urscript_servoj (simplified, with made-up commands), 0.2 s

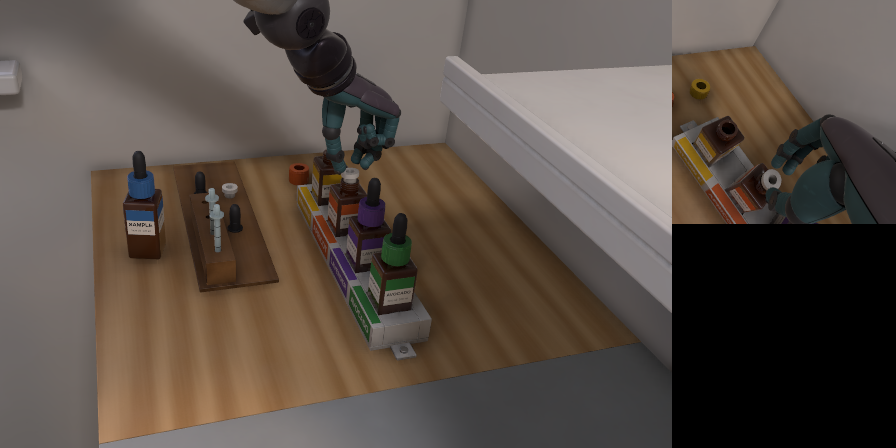R joints 51 49 24 89 -18 10 -8, 587 -295 136, 0 0 -100, 97 -26 0, 20, tips 15 29 124, 24 64 126, 7 65 125, -10 41 66, -21 39 59. Torso joints 791. Base. Camera -84 -709 534, 71 46 -53, 57 -82 7
servoj([0.8829, 0.8599, 0.4151, 1.5606, -0.3152, 0.1660, -0.1409])
rq_move(201)
set_thumb([0.015, 0.029, 0.124])
set_index([0.024, 0.064, 0.126])
set_middle([0.007, 0.065, 0.125])
set_ring([-0.010, 0.041, 0.066])
set_little([-0.021, 0.039, 0.059])
set_torso([0.791])
set_base([0.000, 0.000, 0.0000])

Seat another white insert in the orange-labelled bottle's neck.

rq_move(224)
set_thumb([0.015, 0.033, 0.124])
set_index([0.024, 0.058, 0.126])
set_middle([0.007, 0.060, 0.125])
set_base([0.000, 0.000, 0.0001])
